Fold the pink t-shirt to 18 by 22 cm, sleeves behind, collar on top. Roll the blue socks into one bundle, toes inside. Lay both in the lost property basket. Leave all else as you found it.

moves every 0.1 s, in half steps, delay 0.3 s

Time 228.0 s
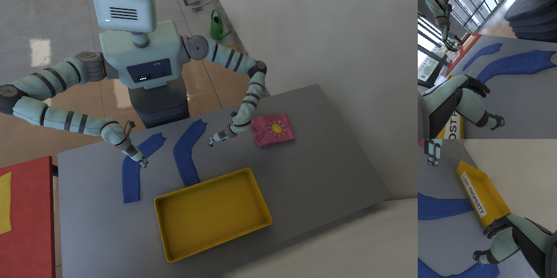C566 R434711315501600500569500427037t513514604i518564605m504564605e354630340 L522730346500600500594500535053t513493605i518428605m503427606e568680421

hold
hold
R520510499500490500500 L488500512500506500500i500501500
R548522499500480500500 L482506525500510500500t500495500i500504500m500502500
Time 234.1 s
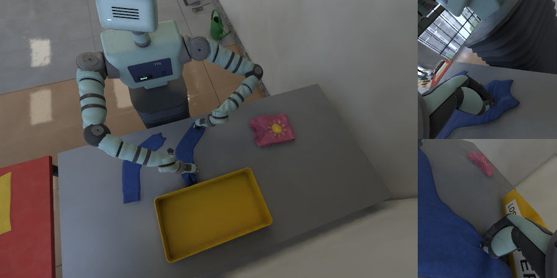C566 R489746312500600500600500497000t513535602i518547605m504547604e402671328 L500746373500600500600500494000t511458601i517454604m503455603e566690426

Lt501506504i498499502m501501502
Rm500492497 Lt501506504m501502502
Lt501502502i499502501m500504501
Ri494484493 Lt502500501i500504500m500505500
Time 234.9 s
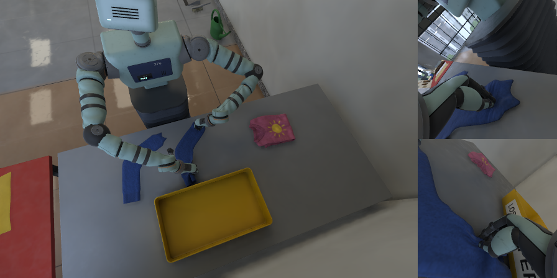C566 R489746312500600500600500497000t514534603i521545605m504547605e402670328 L500745373500600500600500494000t511460604i519457606m503457606e566690426

R496490501 L498492500t506471486i497518490m501511494
R496472501i498482491 L496472501
R496454503 L496454501i497516491
R495446505e493460497 L494446501t505474486
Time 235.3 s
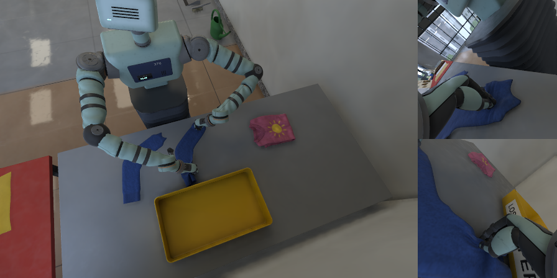C566 R489745312500600501600500497000t512534603i518545605m503546604e401670328 L500745373500600500600500494000t511458604i518462604m504459606e566690426

R493444505 L494446501
R495448505 L496450501
R496448503 L496450499t501505501i500497501m499500499
R494450503 L496448499
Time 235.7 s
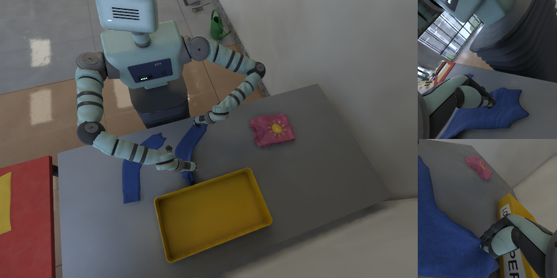C566 R488735312500600500600500497000t511534603i517545605m503546604e400661327 L499735373501600499600499494000t512458604i518461604m505459606e568684425

R494448503 L494448499t501505500m498500499
R494448503 L494450501t501499499i500502500m499502499
R494448503 L494450501t501501499i500501500m499502499
R495448505 L494450499t501502500i501499501m500501500
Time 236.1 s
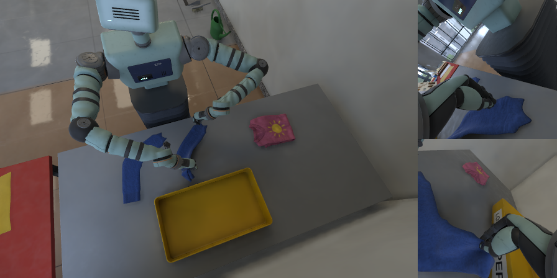C566 R487724312500600500600500497000t511534603i517545605m503546604e397655327 L499724373501600500600499494000t511459604i518459605m503457606e569678423

R494448503e497470505 L496448499t501505501i501497501m500499500
R494448503 L496448499t500503500i501498501m500499500
R497458505 L496460501m500500499
R496478503 L496480503t500501500m500501500
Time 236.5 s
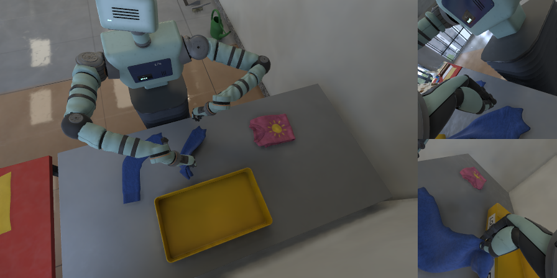C566 R487713313500600500600500497000t511534603i517545605m503546604e395648328 L498713372500600500600500494000t510460603i519460605m502458606e569671422

Li501499500m500501500
L498498500
Lt500501500
hold
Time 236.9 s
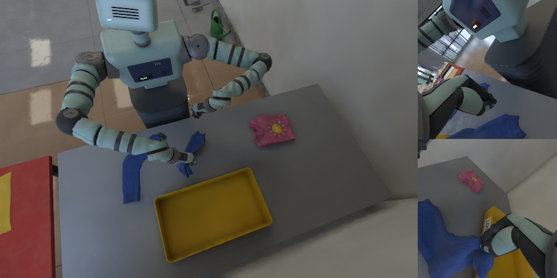C566 R486708313500600500600500497000t511534603i517545605m503546604e394645328 L498708372500600500600500494000t510460602i519460605m502457606e569669422

L498496502500502500500
hold
L496498501500500500500
hold
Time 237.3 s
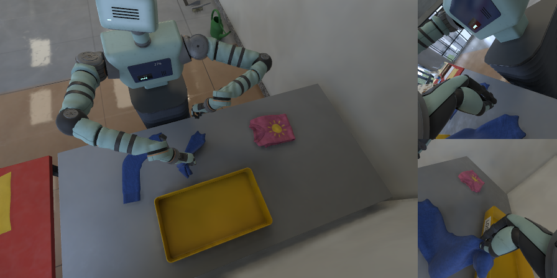C566 R487708313500600501600500497000t511534603i517545605m503546604e394645328 L498708372500600500600500493000t511460602i520460604m502458606e569669421

hold
L498496502
Li501498501
hold
L499508494
L505532479500496502500t499505500i501496501m500497500
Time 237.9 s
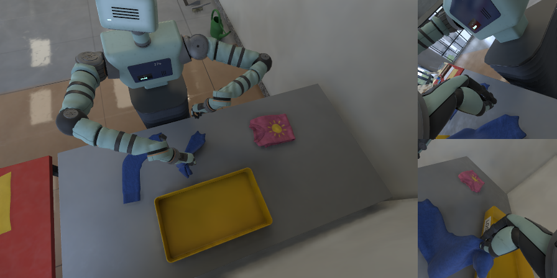C566 R487708313500600501600500497000t511534603i517545605m503546604e394645328 L498708372500600500600500493000t511460602i520460605m502458606e569669421

L507552467501494504500t499509501i501493502m500495501
L509556464499492506500t499515501i500490501m499490501
L507554467499492506500t500509501i499493500m500494500
L507550469499492504500t501510501i499491500m501491499
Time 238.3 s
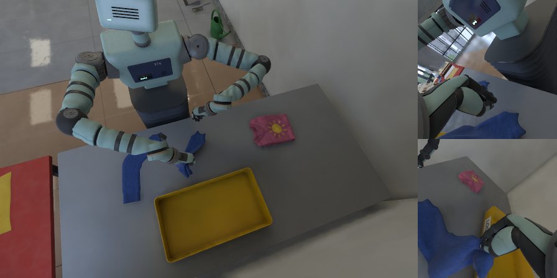C566 R486708313500600500600500497000t511534603i517545605m503546604e394645328 L499715368498600500600502496000t511463602i521456606m502456606e568674420

L506546473499492504500t501503501i500496500m501497499
L505544477499494504500t501507501i499492500m501492500
L503540479499494504500t501503501i498496499m500496500
L503536481499492504500t501508500i498492499m500492500
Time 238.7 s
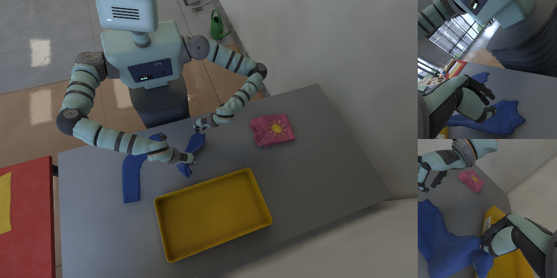C566 R487708313500600500600500497000t511534603i517545605m503546604e394645328 L501727361494600500600506502016t511475603i520446606m503447606e567683419

L504534487499492504500t501503500i499498499m500498499
L501530492499494504500t501507500i500493500m500494500
L499526496499494504500t501506501i499494500m501494500
L498524500
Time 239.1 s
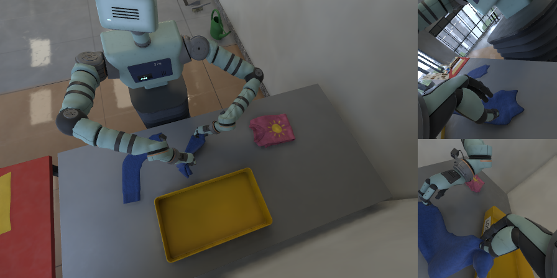C566 R487708313500600501600500497000t511534603i517545605m503546604e394645328 L502736356490599499599510507028t512481604i518440605m503440605e565689419

L498522502
L498520500t500501500i500499500
L498518500
L498512502
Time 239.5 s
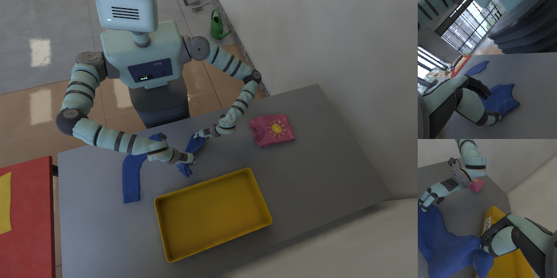C566 R487708313500600500600500497000t511534603i517545605m503546604e394645328 L502742356488599499599512509040t512487605i518435605m504434605e563693420

L498506502t500497500i500501500m500501500
L498502502500500500500t501493499i500504499m500502499
L496502501501500504500t501487498i500508499m500504499
Lt502479495i500512497m500507498
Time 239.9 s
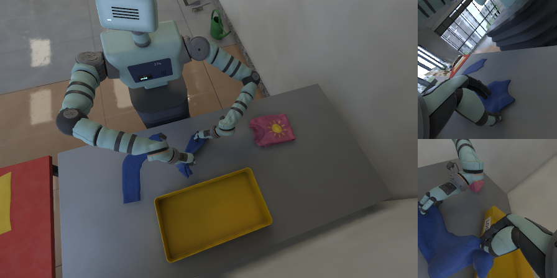C566 R486708313500600500600500497000t511534603i517545605m503546604e394645328 L502745356488599499599512509040t512487605i518434605m504434606e563695420

L494502501499500504500t502481496i500511498m500507499
L494498501499500504500t502482494i499512497m500508498
L494496503499500504500t501486495i499511498m500508499
L494496503501500504500t500493498i500507499
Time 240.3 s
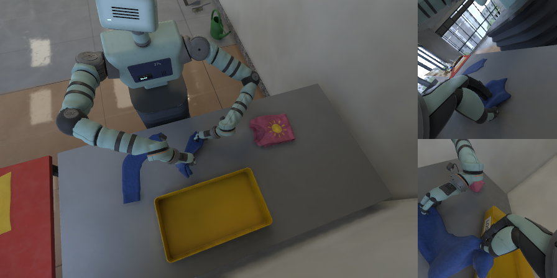C566 R487708313500600501600500497000t511534603i517545605m503546604e394645328 L502746355486599499599515509013t514469601i518446603m504440604e562696420

L494496501501500504500m500504500
Lt500497500m500503500
L494498501498500502500t500498500i500504499
L494498501499500504500t499500501i500503500m500501501
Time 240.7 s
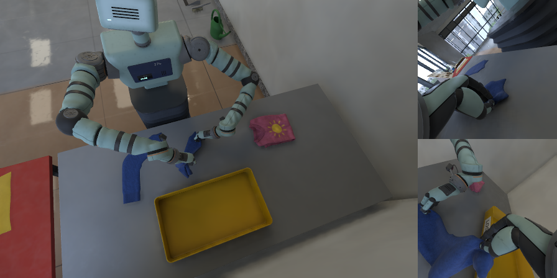C566 R486708313500600500600500497000t511534603i517545605m503546604e394645328 L501746356482598499598518509000t514462600i517451603m504448603e562697420

L494496501499500504500t500497500i499505499m500502500
L494496501499500504500
L494498501501500504500t501491497i499508497m500504499
L494500501501500504500i500509497m500504499
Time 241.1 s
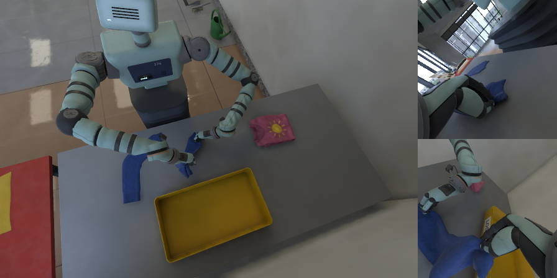C566 R487708313500600501600500497000t511534603i517545605m503546604e394645328 L500746355480598498597520509000t514462601i518451604m504450604e562698421

L494498501499500504500t502486493i500513495m500506498
L494498503499500504500t502485492i500514494m500506498
L494498503501500506500i499514494
Lt502484492m500505498
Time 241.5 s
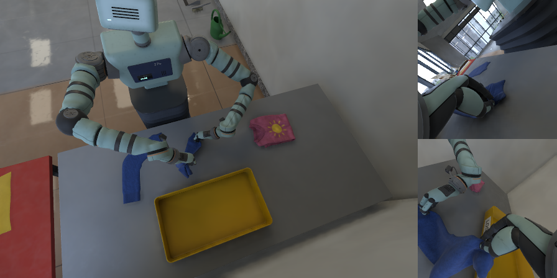C566 R487708313500600501600500497000t511534603i517545605m503546604e394645328 L499746355477597498597523509000t514462601i517451604m504451604e561699421

L498498500498500502500i499515494m500505498
L498496500498500502500t502484492m500506498
hold
Lt502484492m501506498
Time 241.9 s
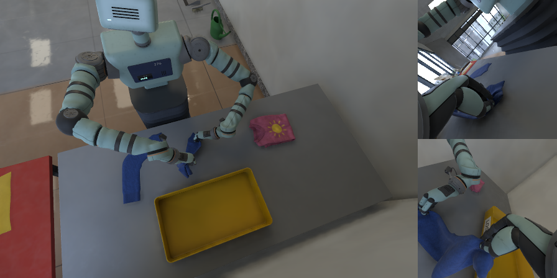C566 R487708313500600501600500497000t511534603i517545605m503546604e394645328 L498746355473596498596527509000t514461601i518452604m503453603e561700422

Lt502484492i496514494
Lm501507497
hold
Lt502484492i497515493
hold
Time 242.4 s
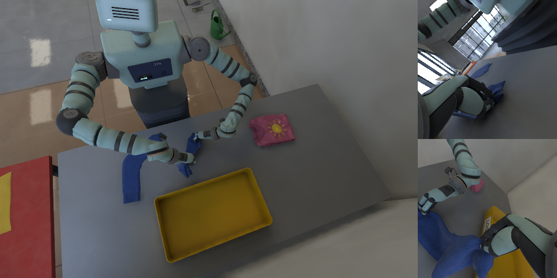C566 R487708313500600501600500497000t511534603i517545605m503546604e394645328 L498746355473596497596527509000t513460601i519453605m503453604e561700422

hold
Lt502483491
Lm501508496
L497486505
L497470509
L498462510
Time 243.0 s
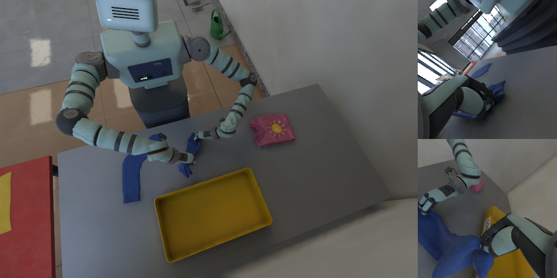C566 R487708313500600501600500497000t511534603i517545605m503546604e394645328 L498746355473596497596527509000t514459601i521454605m503453605e561700422

L498458510
L496456513
L496456515
L497456517502502498500
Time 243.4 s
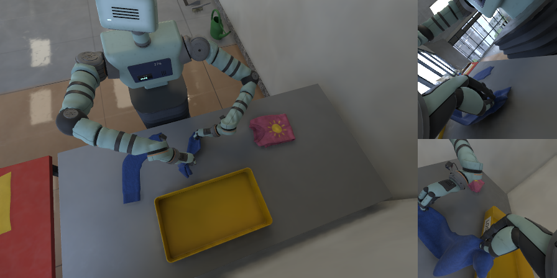C566 R487708313500600501600500497000t511534603i517545605m503546604e394645328 L498739357473596497596527509000t514459601i522454605m504452605e563696423

L497456517501506494500
L497456517500508490500
L495454519500508490500
L495452521500510490500
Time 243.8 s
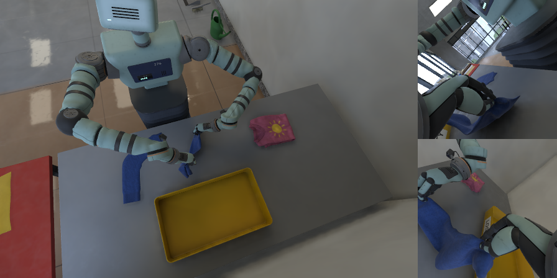C566 R487708313500600501600500497000t511534603i517545605m503546604e394645328 L498730360475597498597525507000t514459601i522454605m504452605e566690424

L495452523500510490500
L496452525500508490500
L496452527501508492500
L496452529501508492500
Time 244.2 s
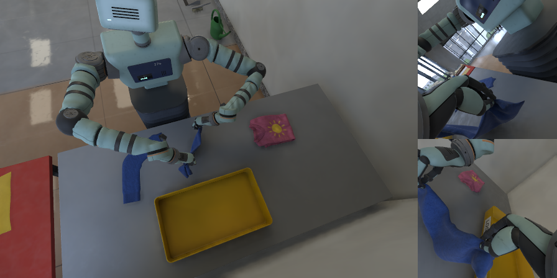C566 R487708313500600501600500497000t511534603i517545605m503546604e394645328 L498720365483599499599517501000t514459601i522455605m504452605e568682423

L494450529500508490500
L495464521501506492500
L497484509
hold
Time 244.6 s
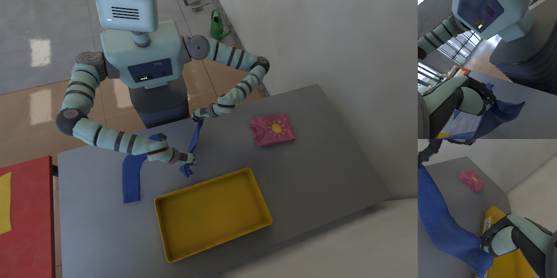C566 R487708313500600501600500497000t511534603i517545605m503546604e394645328 L497710370490600500599510495000t514459601i521455604m504452605e569673423

hold
hold
hold
hold
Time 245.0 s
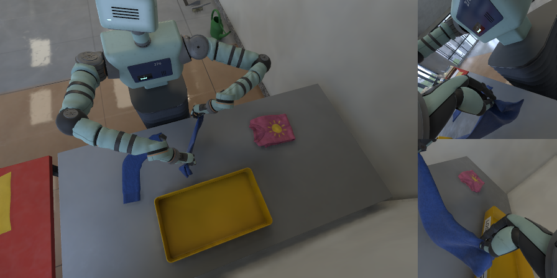C566 R487708313500600501600500497000t511534603i517545605m503546604e394645328 L497708371492600501599508494000t514459601i521455604m504452605e569672423

hold
B500498500
B499491500
B499481500
B498469500
B497458500
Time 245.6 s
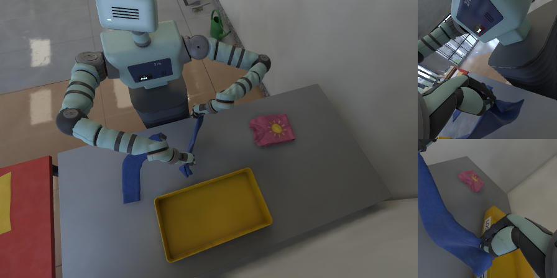C566 R486708313500600500600500497000t511534603i517545605m503546604e393645328 L497708371491600501599509494000t514459601i521455604m504452605e568672423

B497450500
B496443500
B496438499
B496436499
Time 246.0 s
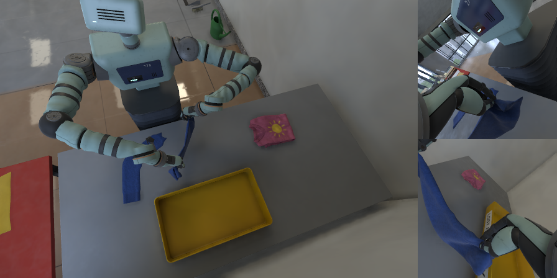C566 R468708308500600501600500497000t511534603i517545605m503546604e375645324 L479708367492600501599508494000t514459601i521455604m504452605e551672418

B496436500
B496438500
B496442500
B496448500
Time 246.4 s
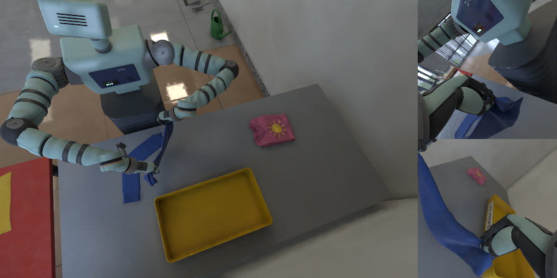C566 R441708301500600501600500497000t511534603i517545605m503546604e349645317 L452708360492600501599508494000t514459601i521455604m504452605e524672411

B497455500
B498465500
B498477500
B499489499
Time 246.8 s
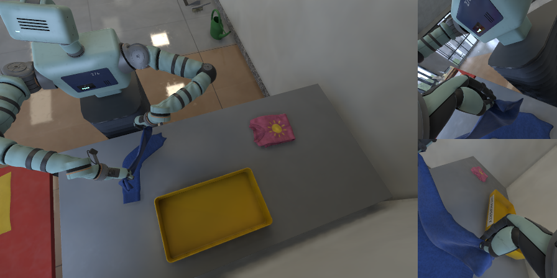C566 R418708295501600501600499497000t511534603i517545605m503546604e327645311 L429708354492600501599508494000t514459601i521455604m504452605e502672406

hold
hold
hold
hold
